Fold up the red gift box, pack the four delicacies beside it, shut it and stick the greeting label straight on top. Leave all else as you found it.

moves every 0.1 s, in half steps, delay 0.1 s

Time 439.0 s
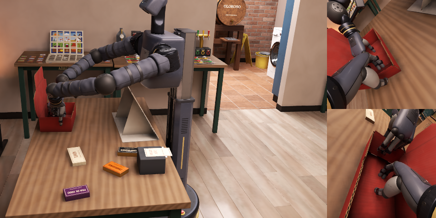C520 R365693714500600500485500401036t515520625i524572626m506570625r490540566l479539560e402621804 L376683683502599488512488402034t515478625i523429625m506429625r490460566l478461560e438609628

L494508501467500497500
L495506498478500498500
Rt498513498 L494506497
hold
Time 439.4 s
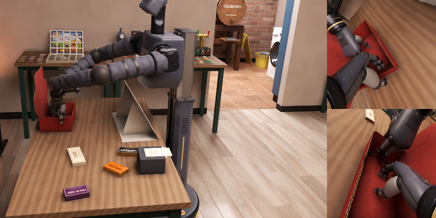C520 R365693714500600500485500401037t515520625i524572626m506572625r490540566l479539560e402621804 L376684683503595469512469406034t515478625i524430625m506429625r490460566l478461560e435605633

Rt498514497
Lt500495500i500499500m500501500
hold
Ri500502500 L496506493t500495500
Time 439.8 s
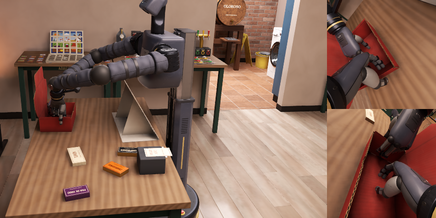C520 R365693713500600499486499401025t513530623i524570625m506571625r490540566l479539560e402622804 L376684683503595469512469406032t515475625i524429625m506428625r490460566l478461560e435605633

Rt500501500 Lt500495500i500499500m500501500
Rt501498501i500504501 L498506492t500495500m500501500
Rt501495501i500504501m500502501 L498506492501498497500
Rt501493502 L498506492t500496500i500499500m500501500
